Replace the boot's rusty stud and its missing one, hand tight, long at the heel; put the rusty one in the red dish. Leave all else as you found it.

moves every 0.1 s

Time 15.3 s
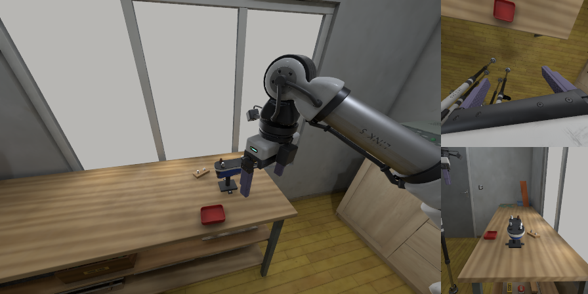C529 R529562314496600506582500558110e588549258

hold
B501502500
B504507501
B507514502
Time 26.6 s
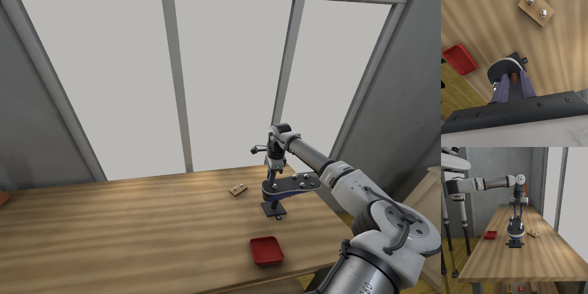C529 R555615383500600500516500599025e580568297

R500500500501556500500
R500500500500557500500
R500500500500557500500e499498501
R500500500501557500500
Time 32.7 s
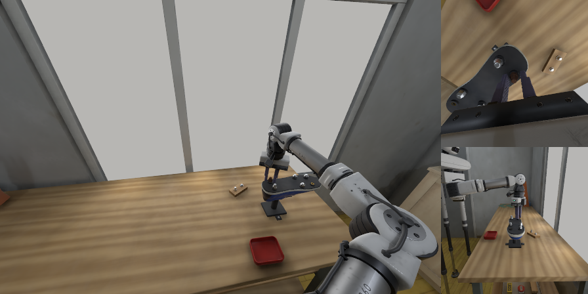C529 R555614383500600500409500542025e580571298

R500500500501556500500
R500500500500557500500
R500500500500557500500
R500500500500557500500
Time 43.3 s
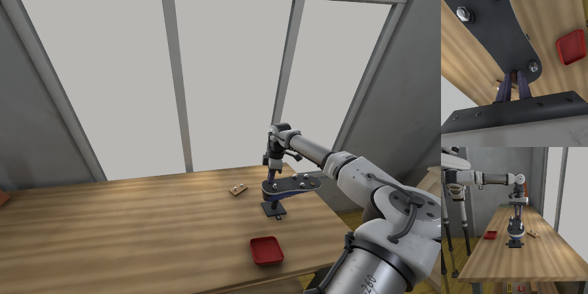C529 R555614383501600500485500401015e578557295

R500500501499443500500
R500500501499443500500
R500499501500444500500
R500499501500444501500
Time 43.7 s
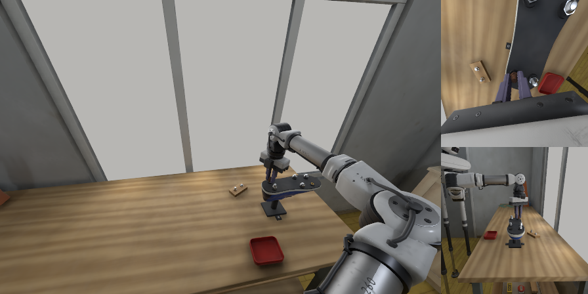C529 R555614383500600500568500427015e579560296

R500499501500443500500
R500499501500443500500
R500499501500443500500
R500499501500444500500
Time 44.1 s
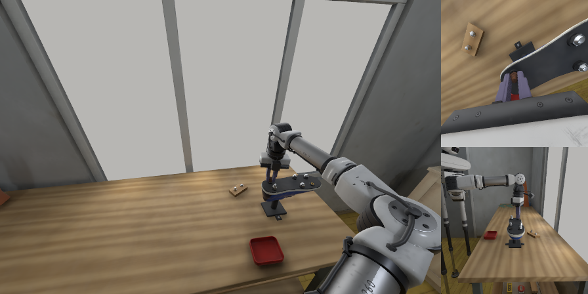C529 R555614382500600500600500499015e580563296

R500499501500444500500
R500499501499443500500
R499499501499443500500
R499499501500443500500
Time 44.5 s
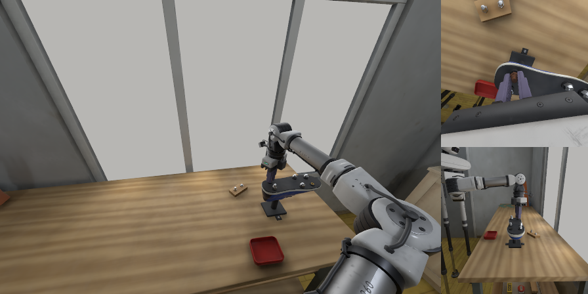C529 R556614382500600500570500571015e580566297

R499499501500443500500
R499499501500444500500
R499499501500444500500
R499499501500443500500
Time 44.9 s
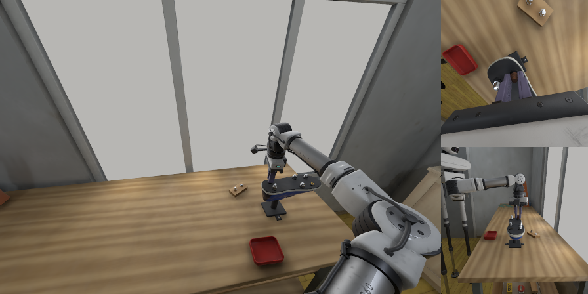C529 R555614383500600500497500600015e580568297

R499499501499443500500
R499499501499443500500
R499499501499443500500
R499499501500443500500
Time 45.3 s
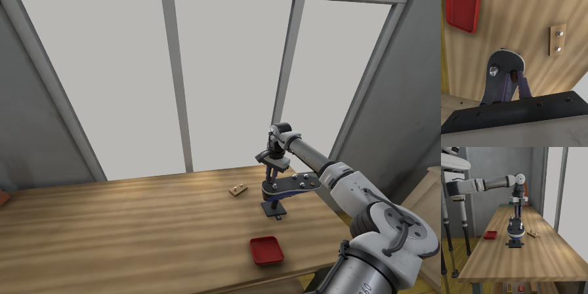C529 R555614383500600500426500567015e580570297

R499499501500444500500e500507502
R499499501500447500514
R499499501499466500510
R499499501500486500500
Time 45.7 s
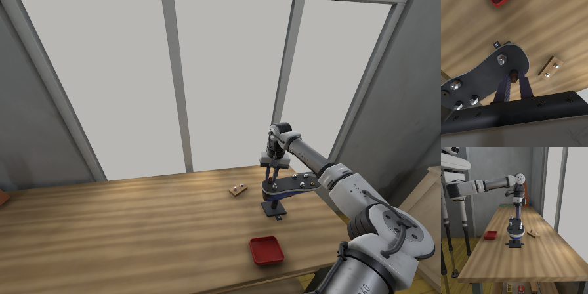C529 R555614383500600500401500513026e580572298

hold
R500500499500504500500
R501500499500523500500
R500500500500543500500
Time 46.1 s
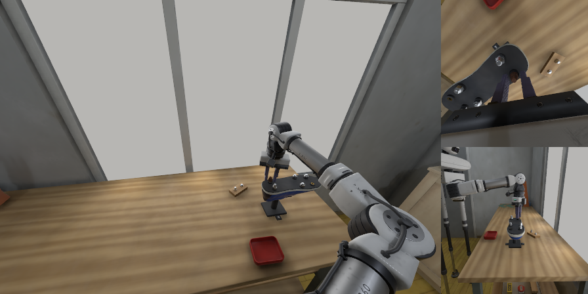C529 R555613383500600500405500533025e580571298

R500500500500554500500
R500500500500556500500
R501500500501557500500
R500500500501557500500
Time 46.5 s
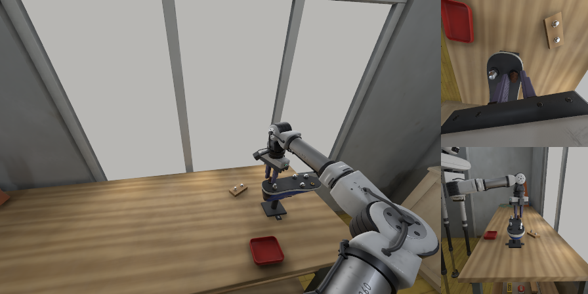C529 R555613383500600500458500591025e580570298

R500500500501557500500
R500500500500556500500
R500501500500556500500
R500500500501557500500e500498500
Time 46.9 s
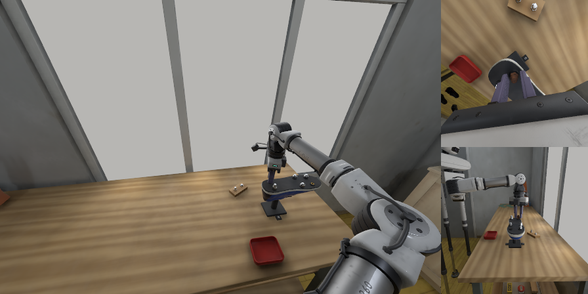C529 R555614383500600500536500593025e580567297

R500500500501557500500
R500500500501556500500
R500500500500556500500
R500500500500557500500
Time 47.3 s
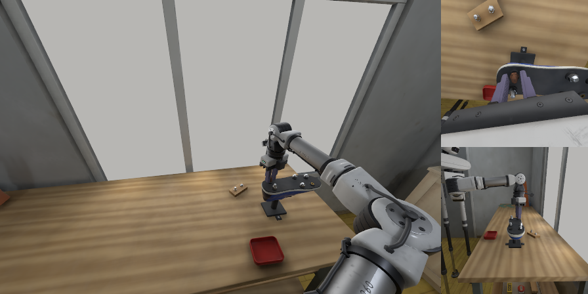C529 R555614383500600500592500539025e580566297

R500500500501557500500
R499500500501556500500
R500500500500556500500
R500500500500557500500
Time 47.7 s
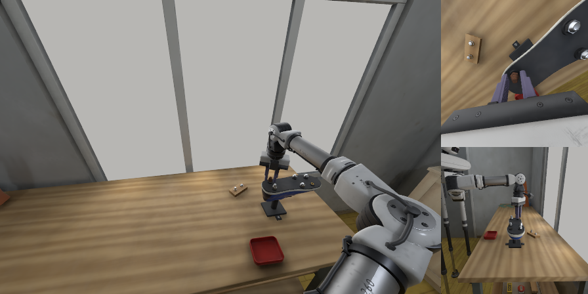C529 R555614383500600500592500460025e579563296

R500500500501557500500
R500500500501556500500
R500500500500556500500e499496499
R500500500500557500500
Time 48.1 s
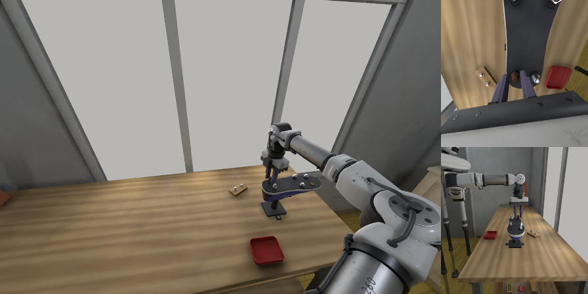C529 R555614383500600500544500410025e579560296

R500500500500557500500
R500500500500556500500
R500500500500556500500
R500500500501553500500
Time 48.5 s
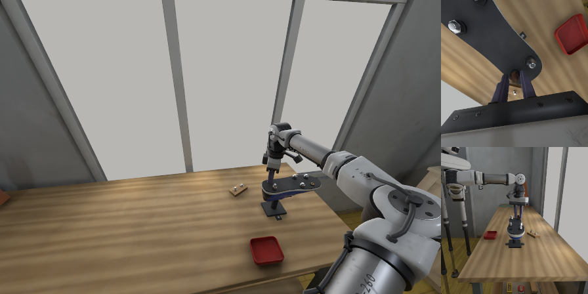C529 R555614383500600500457500410025e578557296

R500500500501534500500
R500500500500514500500
hold
hold
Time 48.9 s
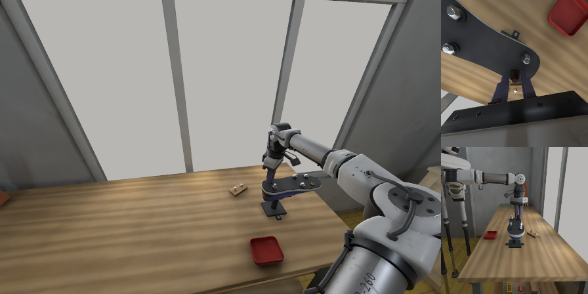C529 R555614383500600500439500421025e577555295

R500500500500499500475
hold
hold
hold
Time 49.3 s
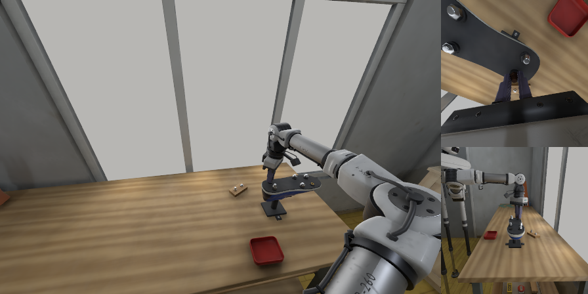C529 R555614383500600500439500420015e577555295

hold
hold
R500500500500497500500
R500500500500478500500
R500499500500457500500
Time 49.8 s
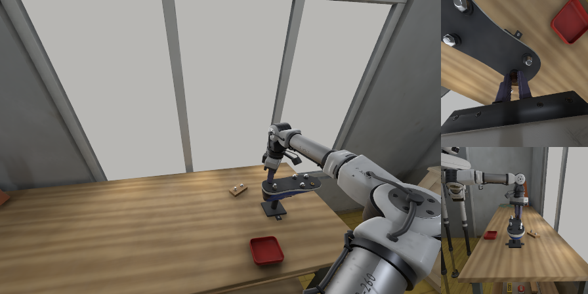C529 R555614383500600500449500414015e577556295

R500499500500446500500
R500499500500444500500
R500499501500444500500
R500499501500444500500
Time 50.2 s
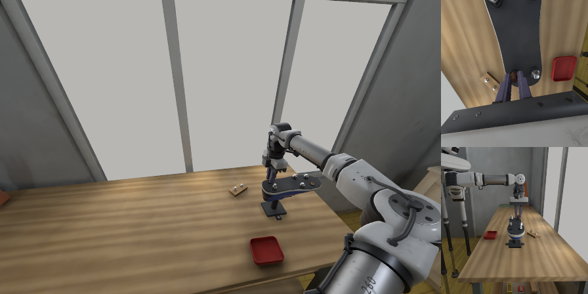C529 R555614382500600500534500406015e579559296

R500498501500444500500
R500498501500444500500
R500498501500444500500
R500498501500443500500
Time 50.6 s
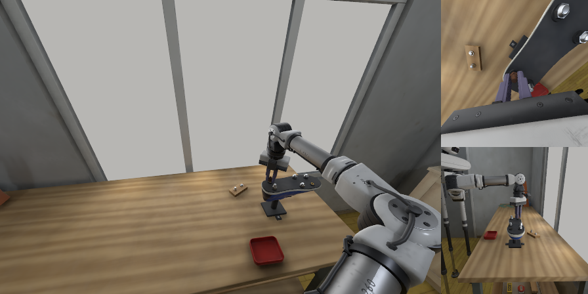C529 R555614382500600500591500459015e579562296

R500497501500443500500
R500497502500444500500
R500497502500444500500
R499497502500444500500
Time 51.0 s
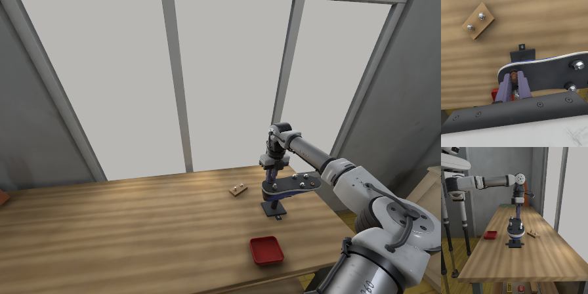C529 R555614382500600499596500527015e580565297

R499496502500443500500
R499496502500443500500
R499496501500444500500
R499496501500444501500
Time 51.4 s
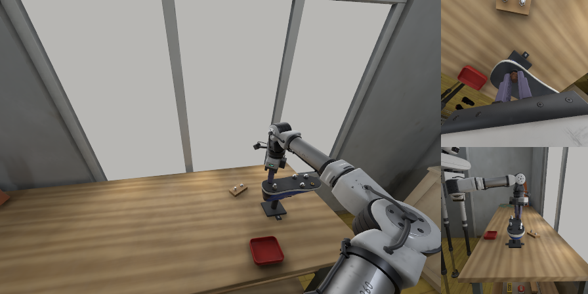C529 R556614382501600500538500592015e580567297

R499496501500443501500
R499495501500443501500
R499495501500444500500
R498495501500448500500
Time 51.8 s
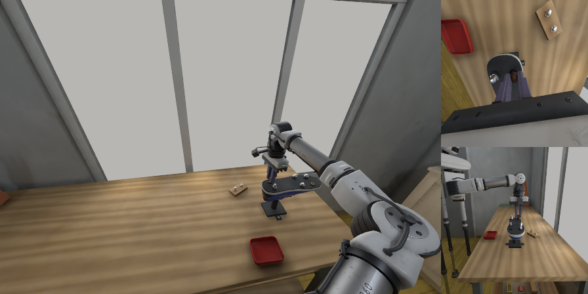C529 R555613383501600500460500592015e580569297

R499497500500466500500
R500501500
hold
R500500500500500500500
hold
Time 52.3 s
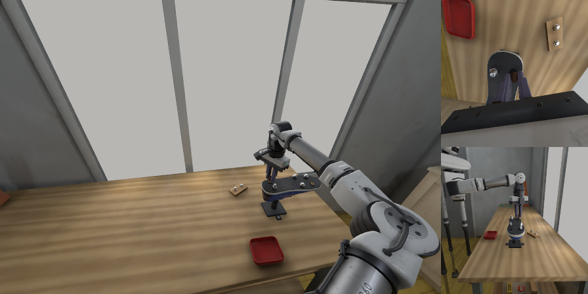C529 R555612383500600500442500582015e580569298

hold
R500497500
R499493499500501500500
R499485495501505501500
R498480489503511503500e507496487
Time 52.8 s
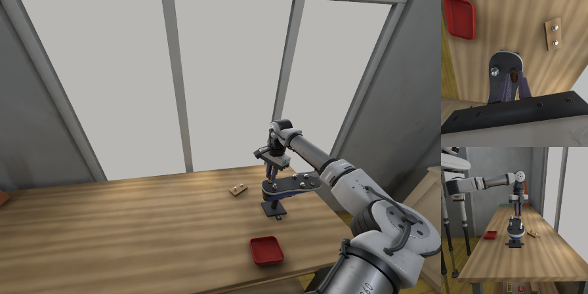C529 R555611382500600500443500582015e580568297

R497477478506520505500e515498473
R495479467509527507500
R493486456510534510500
R492496448510539513500
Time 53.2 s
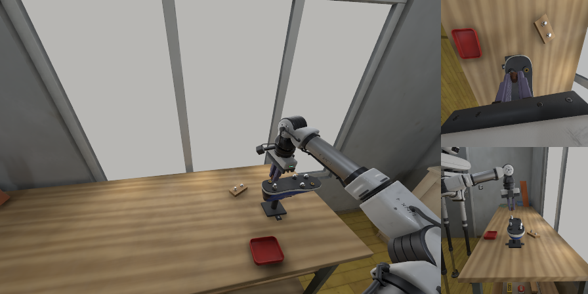C529 R553601370493599514478485596015e588568281

R492509444509541516500
R492518445509541518500
R492526448508540520500
R493531452507538521500
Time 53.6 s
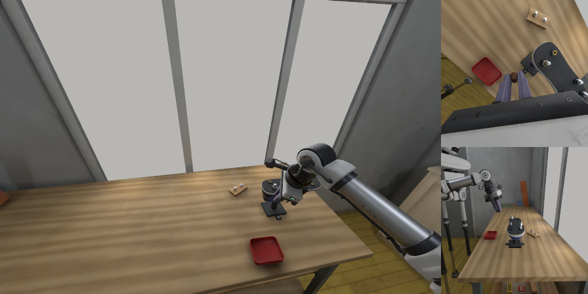C529 R551607348484593534539475589015e596579250

R493536457506535522500
R494537463505532522500
R495537470503527520500e478553445
R496536476502521516500e475548454
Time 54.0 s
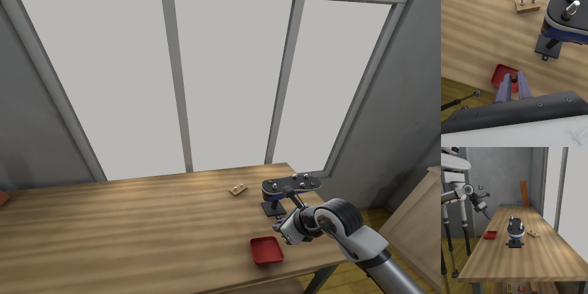C529 R549620333477584548577486562015e591600222

R496532482502515512500e476538463
R497527486501511509500
R499520490501506506500
R500513494500503503500
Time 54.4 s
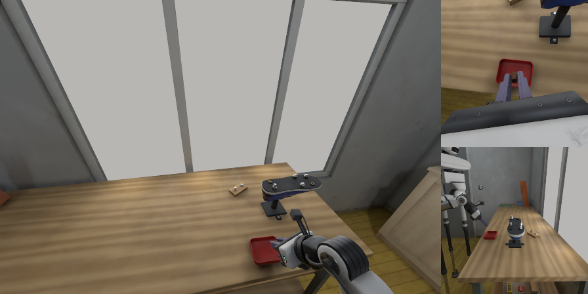C529 R547633326473579555590499544015e582613209

R500507497
hold
R500500500500500500500
hold
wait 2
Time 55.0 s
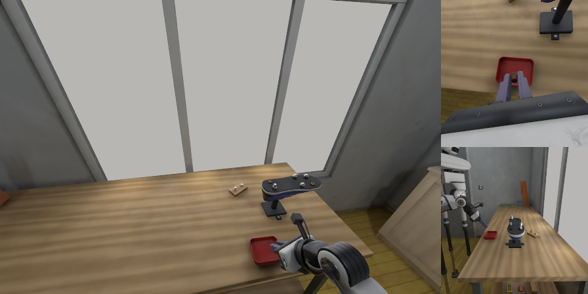C529 R547635325473579556590500543015e581614208

R499505503
R497510506
R495518510
R493524513500501500500
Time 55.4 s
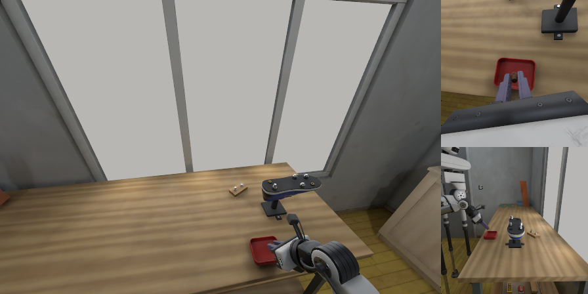C529 R546640328473579555590500544015e581616210

R493527514
R494526512
R496523508
R498518504
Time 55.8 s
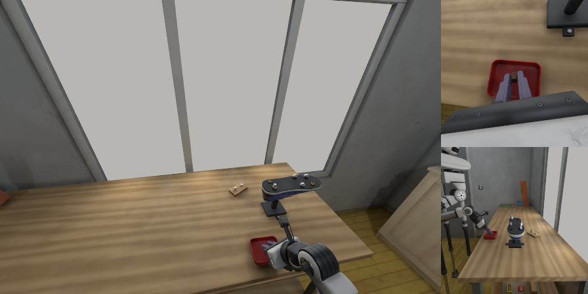C529 R544650332473579556590500543015e581621214

R499512502
R500506501500500499515
R500503500500500500510
hold
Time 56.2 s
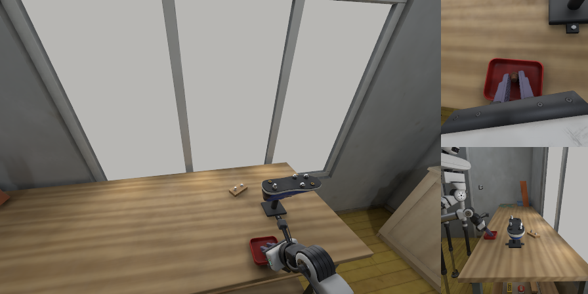C529 R543653333473579556590500543025e580622214

hold
hold
hold
hold
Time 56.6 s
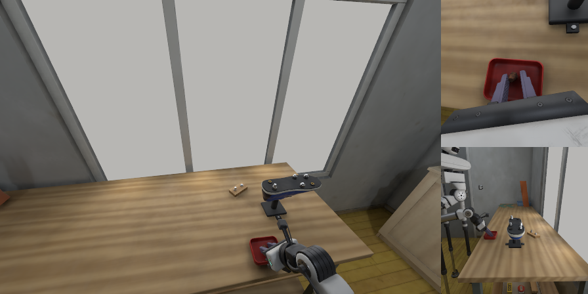C529 R543653333473579556590500543025e580622214

hold
R500497500
R500492500500500499500
R500484501500498498500e505494506
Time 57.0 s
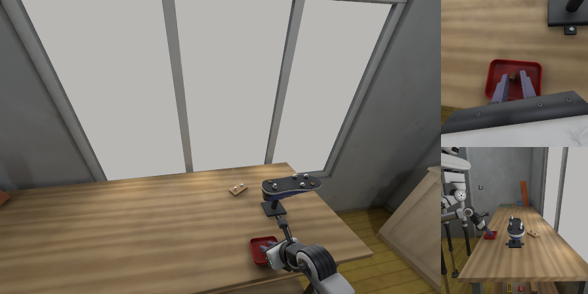C529 R544652333474579556590500543025e581622214

R499477503499495496500
R497468509498491492500
R495462515496487489503
R493460525495482486500
